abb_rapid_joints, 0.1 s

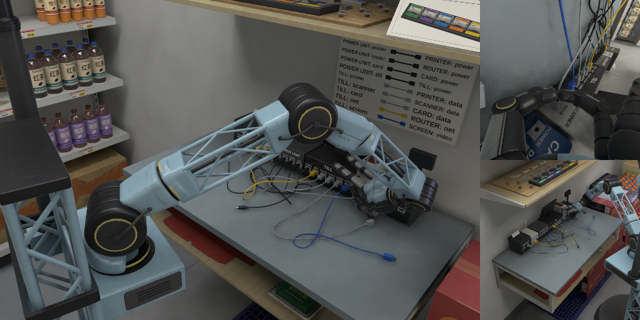R joints 18 58 1 74 56 78 -144, 852 -19 49, 5 84 -54, -17 54 83, 0, tips 0 -16 158, 30 126 155, 0 6 159, -30 127 155. Torso joints 456. Base. Camera -126 -818 851, 47 73 -49, 85 -53 2
MoveAbsJ [18.3,58.1,0.7,73.8,56.1,77.9,-144.0], vmax, fine, tool0;
g_MoveTo 0.0;
Set_thumb [0.0,-15.6,157.9];
Set_index [30.3,126.4,155.4];
Set_middle [0.0,6.5,159.1];
Set_ring [-30.3,126.8,155.0];
Set_torso [455.9];
Set_base [0.0,0.0,0.0];

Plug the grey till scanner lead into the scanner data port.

MoveAbsJ [19.4,62.0,2.3,68.1,55.9,84.3,-141.6], vmax, fine, tool0;
g_MoveTo 0.2;
Set_thumb [0.0,-10.6,155.8];
Set_index [30.3,126.5,155.6];
Set_middle [0.0,-1.7,153.9];
Set_ring [-30.3,127.4,154.3];
